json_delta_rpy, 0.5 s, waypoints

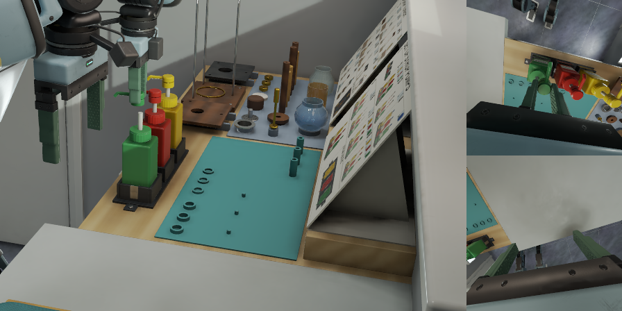R 443 -263 309, 0 0 -100, 0 -100 0, 110. L 349 158 210, 0 0 -100, -11 99 0, 25. Base. Camera 887 -1062 717, -24 87 -43, 95 30 6

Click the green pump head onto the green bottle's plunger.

{"right": {"position": {"x": 0.0, "y": 0.0, "z": -0.2}}, "left": {"position": {"x": 4.0, "y": -5.5, "z": -1.3}, "rotation": {"roll": 0.0, "pitch": 0.0, "yaw": 0.2}, "grip": 0.14}, "base": {"forward": -0.1, "left": 0.0, "turn_left": 0.0}}
